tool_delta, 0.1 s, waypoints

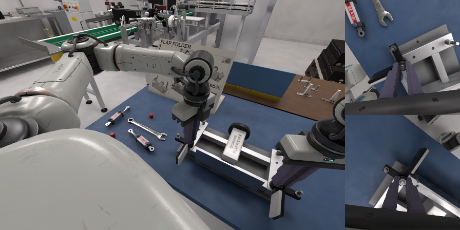R 300 398 169, 0 100 0, -99 0 11, 16. L 62 398 318, 0 100 0, 76 0 65, 16. Base. Camera 485, 0 67 74, 100 0 0

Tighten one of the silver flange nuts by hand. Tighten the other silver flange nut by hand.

R500500500500500501484 L500501500500500501484 B501500500
